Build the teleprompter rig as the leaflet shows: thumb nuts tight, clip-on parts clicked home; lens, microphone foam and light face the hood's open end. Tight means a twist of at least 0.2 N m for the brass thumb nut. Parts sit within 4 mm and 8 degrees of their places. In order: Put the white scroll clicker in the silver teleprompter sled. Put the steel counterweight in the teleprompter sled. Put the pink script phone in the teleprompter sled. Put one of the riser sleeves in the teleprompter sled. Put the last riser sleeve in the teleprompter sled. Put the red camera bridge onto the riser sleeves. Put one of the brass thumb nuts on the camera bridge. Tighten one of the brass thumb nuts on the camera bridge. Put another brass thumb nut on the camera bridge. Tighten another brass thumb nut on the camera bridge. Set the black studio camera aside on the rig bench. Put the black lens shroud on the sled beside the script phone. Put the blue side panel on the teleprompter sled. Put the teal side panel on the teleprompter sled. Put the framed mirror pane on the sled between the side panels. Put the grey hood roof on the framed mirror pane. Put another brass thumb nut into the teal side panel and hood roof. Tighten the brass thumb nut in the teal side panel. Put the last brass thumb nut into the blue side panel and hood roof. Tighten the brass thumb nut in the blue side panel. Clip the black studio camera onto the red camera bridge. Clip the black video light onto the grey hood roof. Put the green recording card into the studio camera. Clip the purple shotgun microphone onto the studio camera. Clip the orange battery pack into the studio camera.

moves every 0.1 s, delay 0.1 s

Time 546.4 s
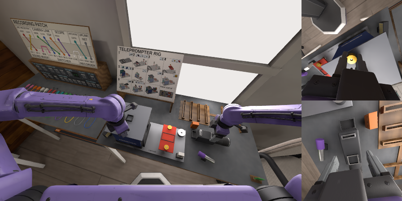C551 R588654314500600499524501597076e617536267 L465629304500600500451499587025e387553284 E500552

hold
hold
hold
hold
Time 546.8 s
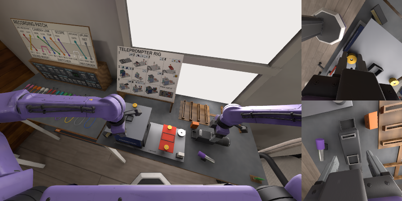C551 R588654314500600499524501597076e617536267 L465630304500600501484499599025e386555284 E500552

L500499499500500500512
hold
hold
L500500500
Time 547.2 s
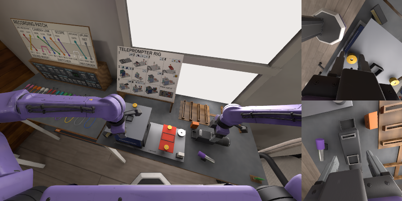C551 R588654314500600499524501597076e617536267 L465629304500600501484499599037e386555284 E500552

L500500500500496500500
L500500500500477500500
L500500500500454500500e501492499
L500500500500437500500
L500500500500429500500
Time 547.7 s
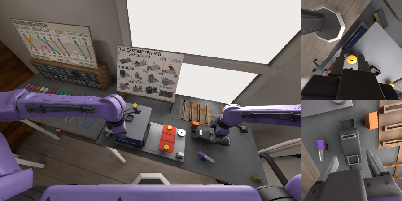C551 R588654314500600499524501597076e617536267 L465629304500600500465499594037e387553284 E500552

L500500500500426500500e507482499
L499500500500425500500
L499500500500425500500e507482498
L499500500500425500500
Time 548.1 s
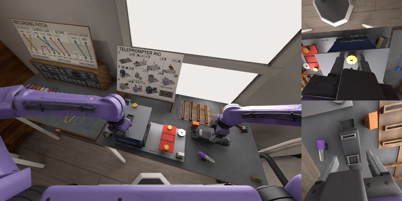C551 R588654314500600499524501597076e617536267 L465629304500600500405500530037e389546283 E500552

L500500500500426500500e510481498
L500500500501426501500
L500499500500426501500e512478497
L500499500500425501500
